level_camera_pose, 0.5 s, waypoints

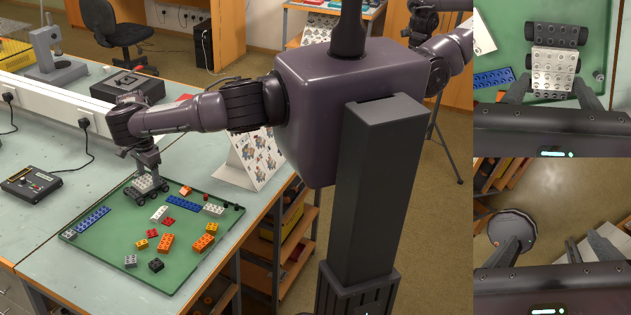R 561 668 1368, 0 100 0, 95 0 32, 110. L -318 910 1200, -1 100 0, -70 0 72, 71. Base. Camera 970, -2 57 82, 100 3 0
R640667592500600500595500532110 L420727550499600500430500572071 B500500500

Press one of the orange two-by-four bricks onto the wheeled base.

L424714540499600500442499581076
